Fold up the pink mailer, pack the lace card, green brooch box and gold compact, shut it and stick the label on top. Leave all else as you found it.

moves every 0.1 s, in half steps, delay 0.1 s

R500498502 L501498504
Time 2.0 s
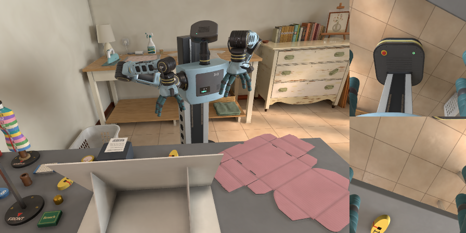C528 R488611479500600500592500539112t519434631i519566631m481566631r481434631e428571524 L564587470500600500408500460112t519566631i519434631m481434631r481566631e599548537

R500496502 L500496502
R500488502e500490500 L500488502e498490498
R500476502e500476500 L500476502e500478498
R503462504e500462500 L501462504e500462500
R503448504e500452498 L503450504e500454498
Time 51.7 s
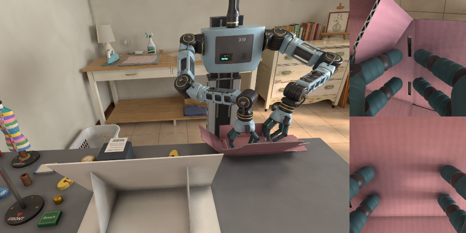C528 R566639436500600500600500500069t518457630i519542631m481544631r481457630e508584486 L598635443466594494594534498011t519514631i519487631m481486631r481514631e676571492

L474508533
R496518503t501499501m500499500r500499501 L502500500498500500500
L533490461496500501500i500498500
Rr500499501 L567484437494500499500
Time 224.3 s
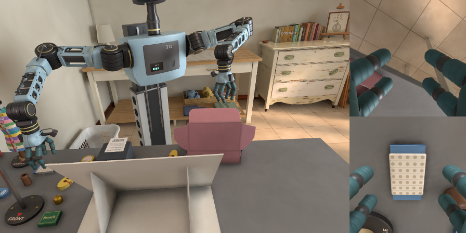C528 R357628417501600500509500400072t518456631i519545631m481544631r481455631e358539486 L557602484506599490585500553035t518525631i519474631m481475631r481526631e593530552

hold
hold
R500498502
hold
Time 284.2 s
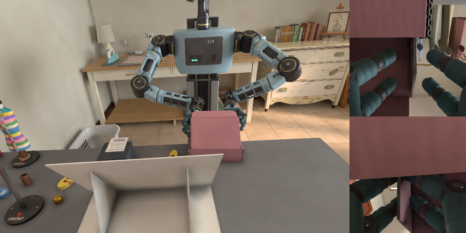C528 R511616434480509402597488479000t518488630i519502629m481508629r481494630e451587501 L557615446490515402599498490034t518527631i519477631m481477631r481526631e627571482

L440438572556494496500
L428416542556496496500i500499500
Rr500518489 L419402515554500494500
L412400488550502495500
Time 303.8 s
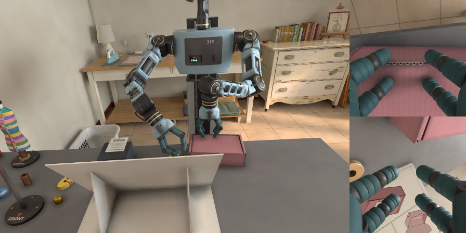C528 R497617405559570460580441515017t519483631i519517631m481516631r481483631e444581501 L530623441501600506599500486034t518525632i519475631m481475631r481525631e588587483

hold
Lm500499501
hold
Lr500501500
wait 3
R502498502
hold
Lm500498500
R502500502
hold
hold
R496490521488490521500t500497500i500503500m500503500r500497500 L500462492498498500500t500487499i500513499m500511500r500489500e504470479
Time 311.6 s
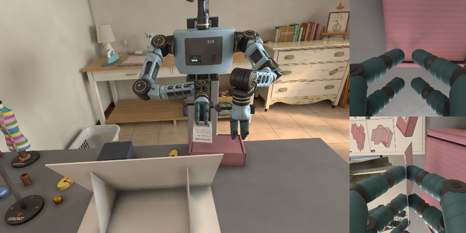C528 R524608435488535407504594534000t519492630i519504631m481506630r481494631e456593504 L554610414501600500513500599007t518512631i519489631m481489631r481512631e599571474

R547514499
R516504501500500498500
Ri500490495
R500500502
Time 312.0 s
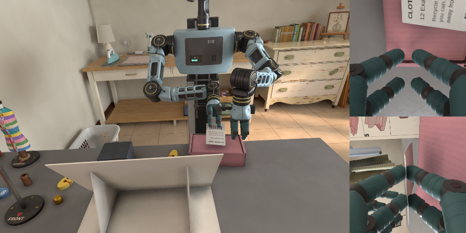C528 R535611435488534407504594534000t519492630i519504631m481506630r481494631e467595503 L554610414501600500513500599007t518512631i519489631m481489631r481512631e600571474

hold
hold
R498514498508498499500 L458506504
R495530495516498497500 L416516508500498502500
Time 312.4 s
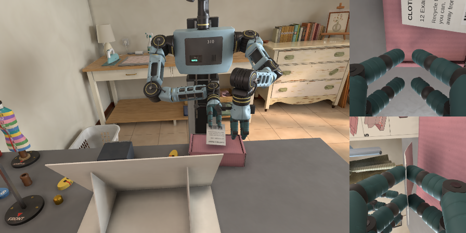C528 R535611435488534407504594534000t519492630i519504631m481506630r481494631e467595503 L553610414501600500513500599007t518512631i519489631m481489631r481512631e599570474

R493538495522498498500 L392530510
R495536497522498498500 L394540512
R498524500518500497500 L417548513
R500512502510500498500 L443550511
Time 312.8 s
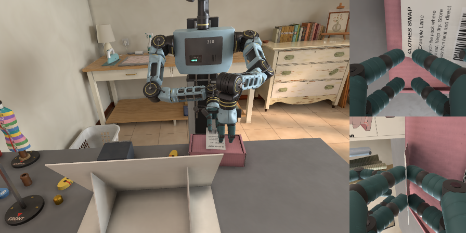C528 R534617434489543410505590543000t519492630i519504631m481506630r481494631e467595503 L540614415500600500512500599007t518512631i519489631m481489631r481512631e588569474

L467548508
L485542505
L494530503
hold
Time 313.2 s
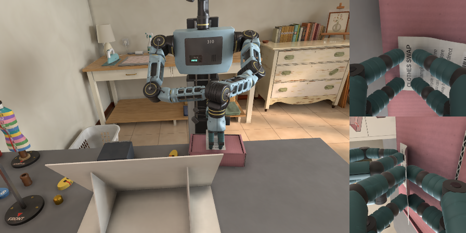C528 R534618434489547412506588547000t519492630i519504631m481506630r481494631e467596503 L532622416500600500512500599007t518512631i519489631m481489631r481512631e581570475

Lt501500500
hold
Lm500499501
Rr500512494 L501512504
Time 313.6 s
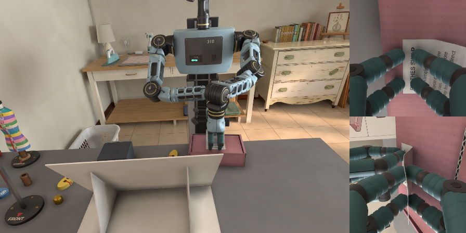C528 R534618434489547412506588547000t518492630i519504631m481506630r481494631e467595503 L532623416500600499512501599006t519511631i519489630m481489630r481511630e581570475

Lt500501501i500498501r500501501
hold
R498500500
Lm500498501r500502501
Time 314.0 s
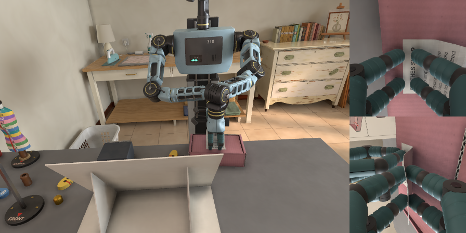C528 R534618434489547412506588547000t518492630i519505631m481506630r481494631e467595503 L532623416500600499512501599005t519511631i519489630m481489630r481511631e581570475

hold
Li500498501m500498501
Li500498502m500498502
Lr500503502
Lt499502501
L505502503i500497502m500497502
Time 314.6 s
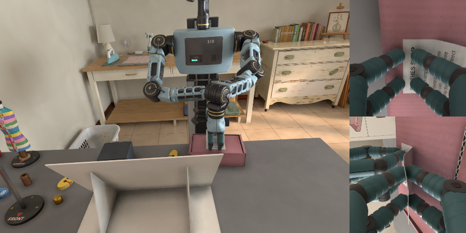C528 R534618434489547412506588546000t518492630i519504631m481506630r481494631e467595503 L532622416500600499512501599005t519511631i519489631m481489631r481511631e581570475

L510484500
L532474496r500503501
L563474490e553498488
R500498502512500498500 L587482488t501499500i500501499m500501499r500499499
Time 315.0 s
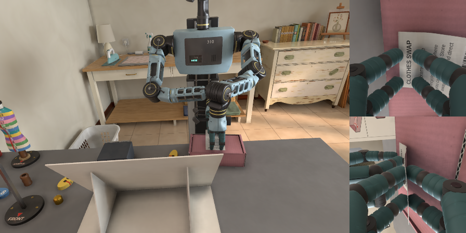C528 R534619434489547412506588547000t518492630i519504631m481506630r481494630e467596503 L534620415500600500512500599009t518512632i519487633m481487633r481513632e582570475

R500498500536500495500 L599496486
R499498494560500493500 L585512488
R499498492573500490500 L555528492
R500500492579500489500 L528532497
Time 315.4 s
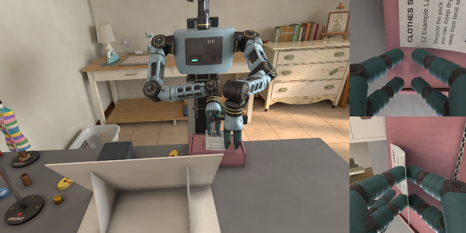C528 R534619433490564424508577563000t518492630i519504631m481506630r481494630e468594502 L549620413499600500512500599007t519512632i519488632m481488632r481512631e594572474

R500500492581500489500
R500502490581500489500
R500504488581500489500
R500504490569498489500 Lt500500499
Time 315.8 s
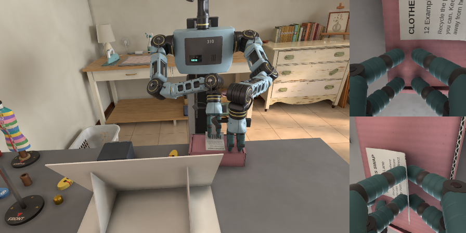C528 R534620432494591459511542590000t518493630i519504631m481506630r481494630e474590497 L550622412499600499512501599006t519511632i519489631m481489631r481512631e596573475

R501502496545498492500
hold
hold
Lm500499501
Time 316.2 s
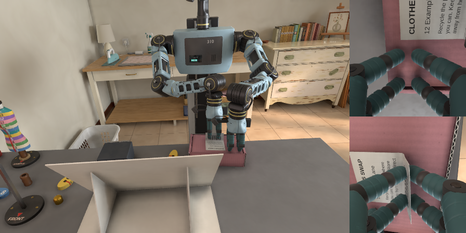C528 R534621432498598483512518598000t518493629i519504631m481506630r481494631e481584492 L550622412499600499512501599006t519511631i519489631m481489631r481512631e596573475

hold
Rt500504499i500492497m500491496r500510496 Lm500498501r500499500
R501498508504500499500t500501500i500497499m500497499r500503499 Li500498501
R503498516508500499500t500499500i500501500m500501500r500499500
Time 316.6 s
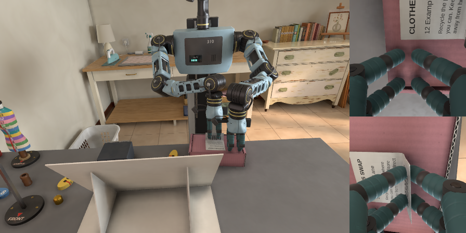C528 R534621432498599483512517598000t518492630i519505632m481506631r481493631e481584492 L550622412500600499512501599006t519511631i519489631m481489631r481512631e596573475

R504498522510500498500t500497500i500503500m500503500r500497500
R504496524510500500500t500495500i500505500m500505500r500495500
R503494526508500500500t500482500i500521498m500517499r500483499 Li500497501
R503488526t500481501i500523498m500519499r500481499 Lm500497501
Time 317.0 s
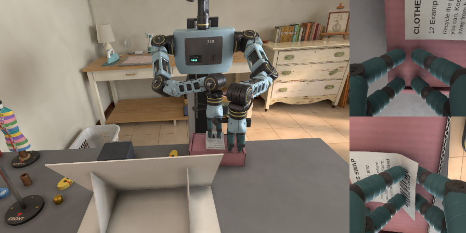C528 R534621435499599488512512599003t519489630i519508632m481510631r481489631e481584492 L551622413500600499512501599005t519511631i519490631m481489631r481511631e596573475

R501478518t500489501i500522497m500513500r500487500
R502468512t500498501i500515497m500505500r500495500 Lm500497502
R501472504 Li500496502
Ri500504499r500501500 Lm500497502
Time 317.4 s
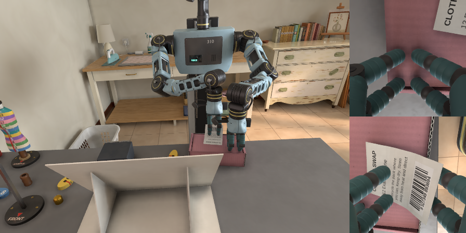C528 R535616438498599489512511599041t519475631i519533629m481525631r481475631e481584492 L551622413500600499512501599005t519511631i519490631m481489631r481511631e596573475

Ri500500501
Ri500497501 Lm500496502
Ri500495502
Ri500493502 Li500495501
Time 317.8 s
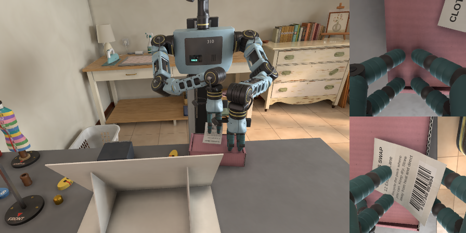C528 R535616438498599489512511599041t519476631i519533629m481525631r481475631e481584492 L551622413500600499512501599005t519511631i519490631m481489631r481511631e596573475

Ri500493502 Li500495502
Ri500494501
R502500500i500495500 Li500495502r500500499
Ri500496500 Lm500495502
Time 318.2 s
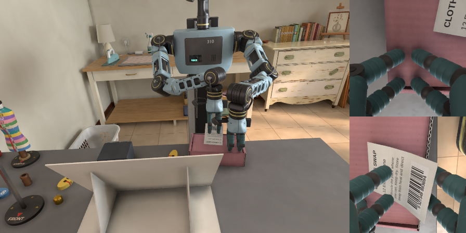C528 R535616438498599489512511599034t519476631i519526631m481525631r481475631e481584492 L551622413500600499512501599006t519511631i519489631m481489631r481511631e596573475

Li500494502
Lr500501500
Lm500495503
Lr500500501
hold
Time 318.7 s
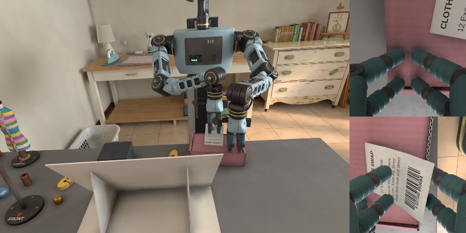C528 R535616438498599489512511599030t519476631i519522631m481525631r481475631e481583492 L551622413500600499512501599006t519511631i519489631m481489631r481512631e596573475

R500500502492500501500t500510500m500489500r500511500 L502498502t500496500i500503501m500503501r500496500
R503498506478502502500t500507498i500490497m500491498r500509498 L502476502i500504500m500504500r500495500
R504496509466502504500t500514495i500477491m500479492r500521492 L502460502505488503500i500505500m500505500r500495500
R505494513456502506500t500518490i500466482m500471484r500529484 L498454500510466508500t500496500i500506499m500505499r500495500
R503492516454502506500t500518490i500470482m500472483r500528483 L496462501517440513500t500498499i500505498m500505498r500496498
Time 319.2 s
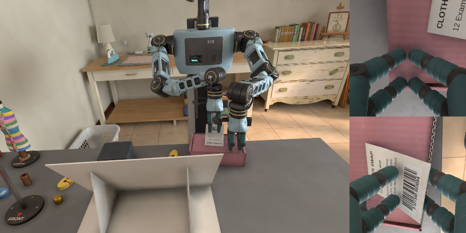C528 R535616438497598481512520597014t519484629i519515629m481515629r481485629e479585493 L551620412499600500511500599000t519508631i519491631m481492631r481508631e596572474

R503494516452502507500t500516492i500477486m500476486r500523486 L494474499521422516500t500490495i500516492m500517491r500484492
R502496512452502507500i500481490m500479488r500522487 L493482495524412518500t500487494i500520489m500521489r500480489
R502498512452502507500 L493486495526408518500t500494498i500510496m500511495r500490496
R502498512454502506500t500515493m500480488 L495488497526406518500t500498500i500504499m500505499r500496499
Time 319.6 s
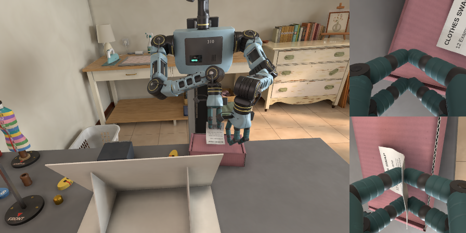C528 R535614439493589456512545589000t519491626i519502624m481505625r481494625e474589496 L550615412490599508475489596000t519506630i519495630m481495631r481506631e594570473

R503500514454500506500t500514494i500483490m500481489r500520488 L495488497526406518500t500499499i500503498m500504498r500497498
R503500514452500507500t500513494i500485490m500483490r500518489 L495488497526406518500t500499499m500504498
R503502514452500507500t500511495i500486492m500485492r500517491 L495488497526406518500i500504498e520516507
R502502510460500505500t500509496i500489494m500488494r500514493 L495488497524406518500r500496498
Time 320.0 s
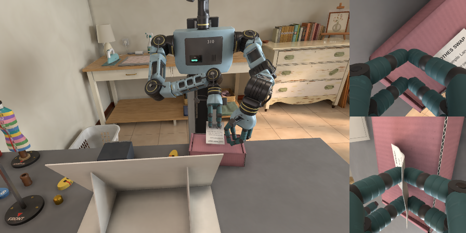C528 R536614440490573432511569572000t519491627i519502625m481505626r481494626e470591499 L549613411472595513429470564000t519507630i519494630m481494631r481507631e594571474

R501500508t500508497i500491495m500490495r500512494 L495488497524406518500
Rt500507497i500493496m500491495r500510494 L498488498521422516500
Rt500506498i500494498m500493497r500509496 L498492500514450510500
R498500502498500500500t500505498i500496498m500495497r500507496 L498496502507474505500m500504498
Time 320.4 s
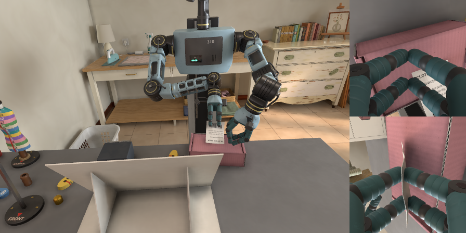C528 R536614441488562423509578562000t519491628i519502626m481506626r481494627e469592500 L548611410458590507412457520000t519507630i519494631m481494631r481507631e598576476

Rt500504498i500497498m500496498r500506497 L498498502
Rt500503499i500498499m500497499r500505498
Rt500502499m500497499r500504498
hold
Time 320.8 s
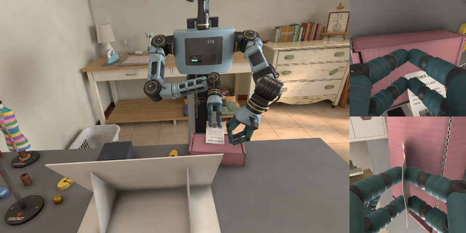C528 R536614441488562422509579561000t519491628i519503626m481506627r481494627e469592500 L548611410456590506411456512000t519507630i519494631m481494631r481507631e599577477

Ri500498499r500504498 Lr500497498
Rm500497499r500503498 Lm500503498
R498498502 L497498505
hold
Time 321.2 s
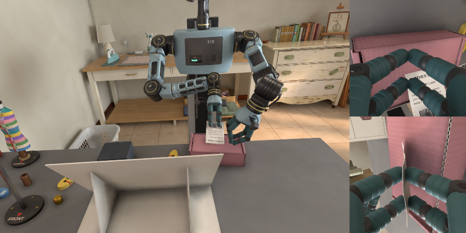C528 R536614441488562422509579561000t519490628i519504626m481507627r481493627e469592500 L548611410456590506411456512000t519507630i519494631m481494630r481507630e599577477

Rr500504498
hold
Rr500505498 L500500502
hold
R498498502498500500500r500504498
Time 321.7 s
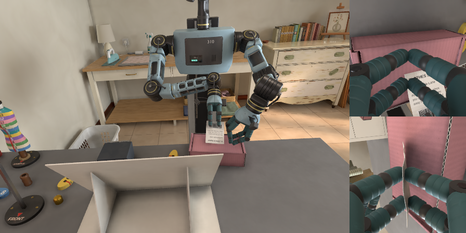C528 R536614441488562422509579561000t519490628i519504626m481507627r481493627e469592500 L547611410456590506411456513000t519507630i519494631m481494630r481507630e599577477

R499494504484500503500t500502499m500498499
R501492506468500504500i500499500r500503499
R501490504458500506500t500501500m500499500
R500490498456500506500i500500501r500502499
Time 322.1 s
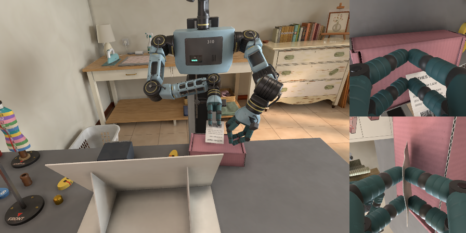C528 R536613441487554417508584553000t519490628i519504626m481507627r481493627e468592500 L547611410456590506411456513000t519507630i519494631m481494630r481507630e599577477

R496494478465500507500
R493498463472498505500t500504499i500496499m500496499r500505498
R493500465m500495499
L498498502
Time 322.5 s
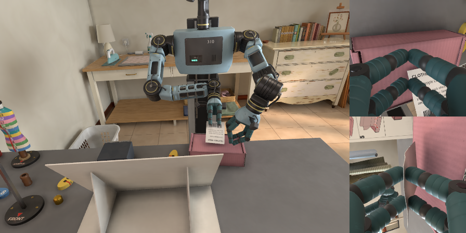C528 R535612437486537408505593536000t519491628i519504627m481507627r481493627e468592500 L547611410456590506411456513000t519507630i519494631m481494630r481507630e599577477

Ri500495498r500505498
hold
hold
hold
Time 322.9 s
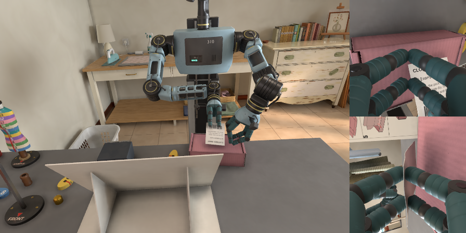C528 R535612435487535407505594534000t519491629i519504627m481506628r481493627e467592499 L547611410456590506411456513000t519507630i519494631m481494630r481507630e599577477

R498508490 L460510505
R497516482 L424522508i500503498
R496522480502500500500 L408534511
R495524487504500499500 L421542511
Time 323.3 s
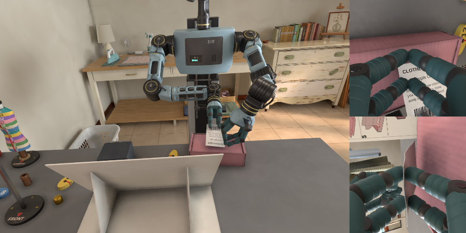C528 R535613433486535407505594534000t519491629i519504627m481506628r481493627e467592499 L541613410456590506411456513000t519507630i519494630m481494630r481507630e596577476

R498522498510500498500 L449542510
R501518504516500497500 L473540507
R501514508520500496500 L489538504
R502512510520500496500 L494536503
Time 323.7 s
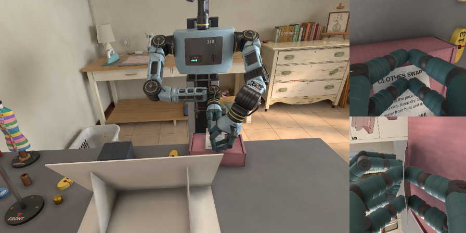C528 R534617433487540409506592540000t519491629i519504627m481506628r481493627e467592500 L532620411457590506411456512000t519507630i519493630m481494630r481507630e589577477

R502510510514500497500 L498524502
R501504506508500499500 Li500504499
L499508504
hold
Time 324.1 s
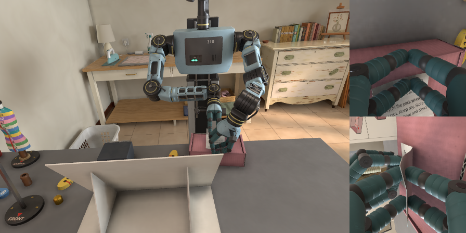C528 R535619434487547413507588546000t518491629i519504628m481506628r481493628e468592500 L532623411456590506411456513000t519507630i519493630m481498628r481510631e588578477

Ri500494497 Lm500499501r500495498
Lm500498501
R500500500510500498500t500503499
R500500500526500495500 L500506502
